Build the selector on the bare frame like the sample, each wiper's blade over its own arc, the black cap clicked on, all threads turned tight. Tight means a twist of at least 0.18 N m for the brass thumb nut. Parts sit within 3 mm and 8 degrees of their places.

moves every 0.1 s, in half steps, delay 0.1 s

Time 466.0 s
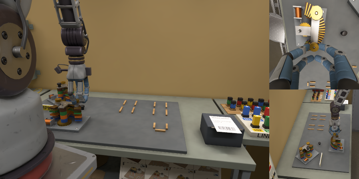C518 R446564428500600500528500596019t518483647i518518647m482507643r482493643e445420382

R490500485499620498500t500508497i500490497m500500499r500500499
R489500486500620500500t500507497i500492497m500502500r500498500
R486500490500620500500t500506498m500503501r500497501
R484500494499620498500t500507498m500501501r500499501
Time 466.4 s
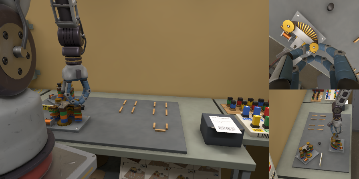C518 R444564425500600500593500538020t518482647i518518646m482509643r482491643e444419380

R482500497499620498500t500510496i500488496m500497499r500503499
R482500502500620500500m500495498r500505498
R484500505502620499500m500497499r500503499
R487500509501620497500t501507498i500491497
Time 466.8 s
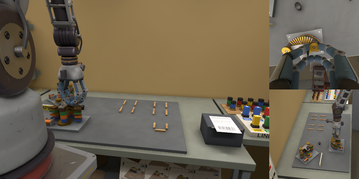C518 R440564425500600500587500451019t518482647i518517646m482507643r482493643e442419381

R487500513500620500500t500503499i500497499m500499500r500501500
R490500514500614500500t500500499i500501500m500501500r500499500
R495500510500574500500t500499500
R498500504500528500500i500501500m500502500r500498500
